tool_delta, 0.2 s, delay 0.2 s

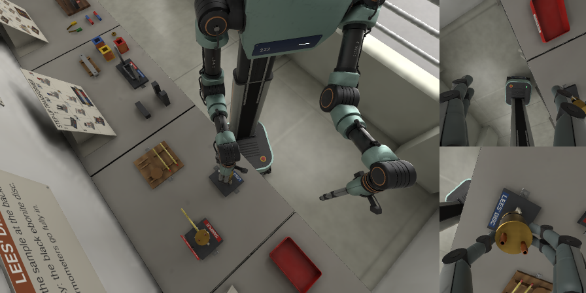R 31 965 288, 0 100 0, -35 0 -94, 49, tips 0 -33 144, 12 33 146, -12 33 146. L 428 776 155, 0 100 0, -98 0 -19, 126, tips 0 75 145, 12 -74 147, -12 -74 147. Base. Camera 1084, 0 92 39, 100 0 0

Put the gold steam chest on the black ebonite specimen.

R499500506500500500486t500530490i500477494m500476494 L500500500500500500500 B500500500
